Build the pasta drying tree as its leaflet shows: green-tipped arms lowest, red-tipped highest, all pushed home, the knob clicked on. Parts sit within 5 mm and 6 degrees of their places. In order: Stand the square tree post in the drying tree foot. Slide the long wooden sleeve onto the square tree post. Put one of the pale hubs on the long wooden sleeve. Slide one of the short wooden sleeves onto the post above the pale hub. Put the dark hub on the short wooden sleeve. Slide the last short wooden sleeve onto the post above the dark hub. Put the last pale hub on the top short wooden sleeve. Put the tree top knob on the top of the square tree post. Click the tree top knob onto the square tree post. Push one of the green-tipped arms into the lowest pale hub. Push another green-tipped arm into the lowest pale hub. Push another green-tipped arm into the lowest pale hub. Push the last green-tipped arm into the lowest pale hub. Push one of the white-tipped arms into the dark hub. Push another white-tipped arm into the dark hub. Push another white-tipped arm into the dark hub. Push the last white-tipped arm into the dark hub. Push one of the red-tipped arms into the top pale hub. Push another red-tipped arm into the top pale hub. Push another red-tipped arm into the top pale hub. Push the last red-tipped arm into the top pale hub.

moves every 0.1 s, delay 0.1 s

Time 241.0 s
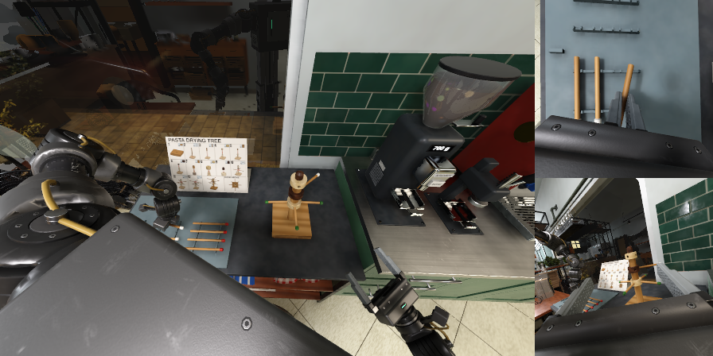C548 R560629289449476582585500553110e629609190 L382687346460591512531501595009e375572333

L538485514499535501500
L538486514499535501500
L538485513499536500500
L539485513499537500500e497492499
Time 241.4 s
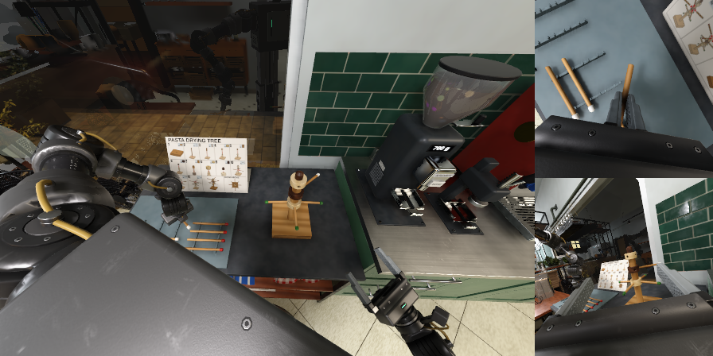C548 R560629289449476583585500553110e629609190 L398681352469591529574504568009e375571334

L539485513500536501500e499493500
L540485513500536501500e497493499
L540485513500536501500e496494497
L540485512500536501500e495493498
